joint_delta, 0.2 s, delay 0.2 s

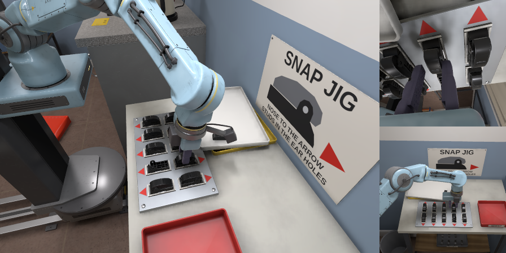R joints 34 66 -30 61 2 77 98, 488 -491 43, -15 0 -99, 0 -100 0, 27. Torso joints 518. Camera 431 -810 442, 16 72 -68, 97 -23 -2

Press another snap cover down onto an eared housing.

R480486494525495499507500
